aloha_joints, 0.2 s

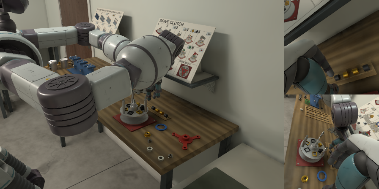R joints 3 93 26 110 119 -68 -43, 559 -453 277, 0 0 -100, 49 87 0, 54, tips 22 21 153, 34 95 155, 9 95 154. L joints 112 -1 -100 84 59 -90 99, 711 -237 116, -8 7 -99, -97 -24 6, 8, tips 21 -38 153, 23 -79 154, 9 -54 91. Torso joints 492. Base. Camera -64 -1185 702, 54 73 -42, 80 -60 0
[1.958, -0.014, -1.745, 1.464, 1.033, -1.576, 1.728, 0.07, 0.021, -0.038, 0.153, 0.023, -0.079, 0.154, 0.009, -0.054, 0.091, 0.054, 1.621, 0.455, 1.916, 2.085, -1.186, -0.747, 0.45, 0.022, 0.021, 0.153, 0.034, 0.095, 0.155, 0.009, 0.095, 0.154, 0.492, 0.000, 0.000, 0.000]

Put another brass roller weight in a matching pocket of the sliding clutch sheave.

[1.941, 0.030, -1.778, 1.515, 0.914, -1.452, 1.701, 0.07, 0.021, -0.038, 0.153, 0.023, -0.078, 0.154, 0.009, -0.055, 0.093, 0.052, 1.624, 0.455, 1.915, 2.087, -1.184, -0.749, 0.46, 0.022, 0.021, 0.153, 0.033, 0.095, 0.155, 0.008, 0.095, 0.154, 0.492, 0.000, 0.000, 0.000]
